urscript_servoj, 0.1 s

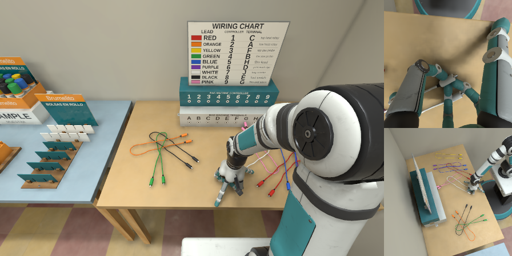R joints -4 10 139 0 31 -36, 403 28 840, 1 0 -100, 77 64 1, 13, tips 0 -15 133, 109 -35 132, 9 12 133, -8 12 133, -113 -37 129. Torso joints 608. Base. Head 0 45. Camera 23 187 1557, 71 0 -71, 0 -100 0
servoj([-0.0778, 0.1706, 2.4236, 0.0056, 0.5405, -0.6258])
rq_move(233)
set_thumb([0.000, -0.015, 0.133])
set_index([0.109, -0.035, 0.132])
set_middle([0.009, 0.012, 0.133])
set_ring([-0.008, 0.012, 0.133])
set_little([-0.113, -0.037, 0.129])
set_torso([0.608])
set_base([0.000, 0.000, 0.0000])
set_head([0.0011, 0.7847])

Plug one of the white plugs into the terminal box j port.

servoj([-0.0779, 0.1718, 2.4237, 0.0054, 0.5394, -0.6256])
rq_move(255)
set_thumb([0.000, -0.009, 0.128])
set_index([0.105, -0.034, 0.137])
set_middle([0.006, 0.008, 0.129])
set_ring([-0.006, 0.008, 0.130])
set_little([-0.107, -0.034, 0.134])
